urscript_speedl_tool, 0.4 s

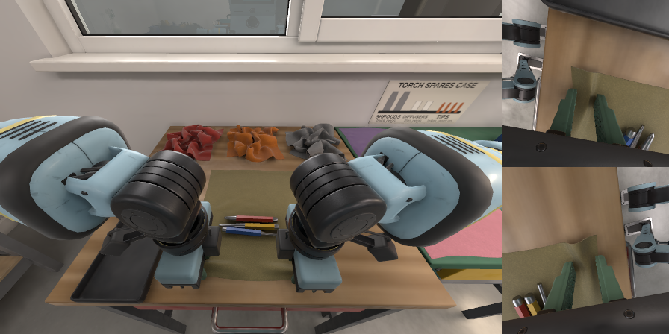R 84 353 114, 0 100 0, -1 0 -100, 27. L -92 353 120, 0 100 0, 1 0 100, 24. Base. Head 0 42. Camera 1146, 0 67 74, 100 0 0

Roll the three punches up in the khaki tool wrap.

speedl(in_tool([-0.001, -0.012, 0.000, 0.00, 0.00, 0.00]), a=5) # right
rq_move(216) # right
speedl(in_tool([0.001, 0.010, 0.000, 0.01, 0.01, 0.00]), a=5) # left
rq_move(216) # left
set_base([0.000, 0.000, 0.000])
set_head([0.00, 0.00])
